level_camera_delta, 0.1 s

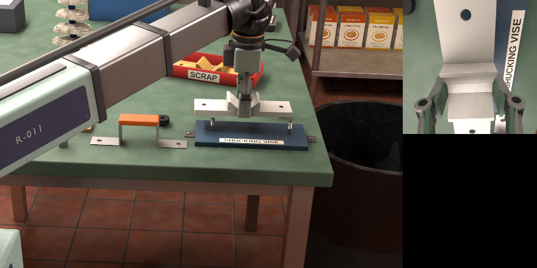R 109 589 1258, 0 100 1, 1 1 -100, 53. Base. Camera 653, 2 46 89, 100 -4 0

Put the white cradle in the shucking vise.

R517500478499503500490 B500500500
